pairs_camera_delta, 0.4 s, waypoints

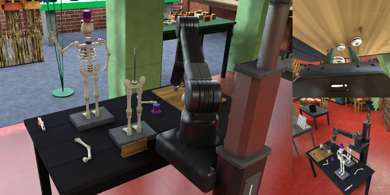R 318 -14 1819, 54 63 57, -39 -41 82, 45. Base. Camera 814, 3 -90 -44

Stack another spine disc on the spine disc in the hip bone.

position x=+0 y=+5 z=+3 rotation rx=-0.2 ry=-0.1 rz=+0.2 | base forward=+0 left=+0 turn_left=+0.0
